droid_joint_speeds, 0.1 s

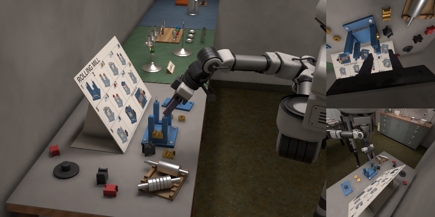R joints 91 96 -70 132 -89 71 -148, 666 -108 166, 54 13 -83, -23 97 0, 44. Torso joints 605. Base. Camera 227 910 788, 36 -79 -49, -91 -42 1

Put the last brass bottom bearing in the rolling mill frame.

[-0.13, 0.14, -0.15, 0.45, -0.18, 0.06, 0.80, 0.60, 0.000, 0.000, 0.000, 0.00]
